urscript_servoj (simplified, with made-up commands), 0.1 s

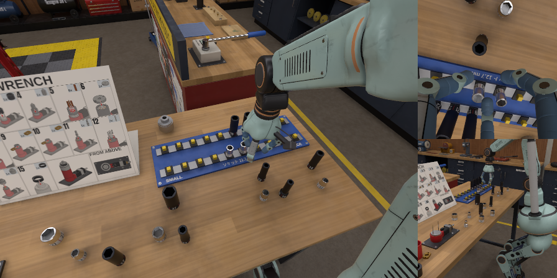R joints 10 -2 118 2 52 -85, 353 -58 99, 1 0 -100, 28 96 0, 42, tips 0 -29 146, 25 14 146, -25 14 146. Torso joints 179. Base. Camera 52 185 565, 62 -21 -75, -32 -95 0
servoj([0.1674, -0.0345, 2.0653, 0.0434, 0.9154, -1.4818])
rq_move(179)
set_thumb([0.000, -0.029, 0.146])
set_index([0.025, 0.014, 0.146])
set_middle([-0.025, 0.014, 0.146])
set_torso([0.179])
set_base([0.000, 0.000, 0.0000])

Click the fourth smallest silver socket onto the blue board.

servoj([0.1847, -0.1429, 2.2129, 0.0486, 0.8843, -1.3737])
rq_move(176)
set_thumb([0.000, -0.030, 0.147])
set_index([0.026, 0.015, 0.146])
set_middle([-0.026, 0.015, 0.147])
